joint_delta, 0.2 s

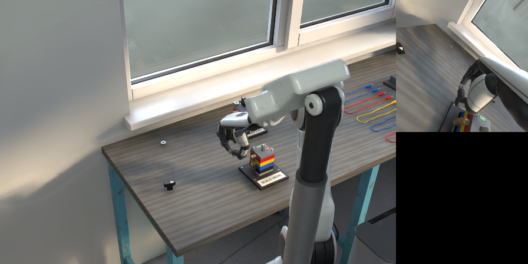R joints 24 8 121 46 28 -83, 598 -141 58, 5 0 -100, 99 11 5, 4, tips 25 48 154, 26 82 157, 9 64 89, -14 60 79, -31 60 72. Torso joints 348. Base. Camera -514 642 1128, 70 -41 -59, -50 -86 0

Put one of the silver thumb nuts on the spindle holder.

R502429515327485752496t501508497i501492496m500499500r500500500l501500500 B500500500
